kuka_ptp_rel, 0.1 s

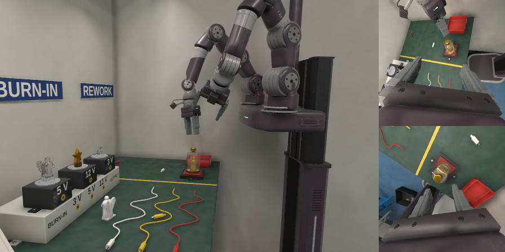R joints -15 35 4 121 21 25 141, 371 -70 207, -10 13 -99, 56 -81 -17, 49. L joints 20 -1 25 136 72 46 -8, 327 125 322, 27 -63 -73, -91 9 -41, 94. Torso joints 815. Camera 425 1134 393, -3 -99 -13, -100 3 1

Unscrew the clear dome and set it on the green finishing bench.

R: PTP_REL {A1 -2.43, A2 0.77, A3 0.00, A4 -0.12, A5 -5.96, A6 -1.72, A7 5.57}
L: PTP_REL {A1 -0.05, A2 0.06, A3 0.00, A4 -0.06, A5 0.02, A6 -0.02, A7 0.04}
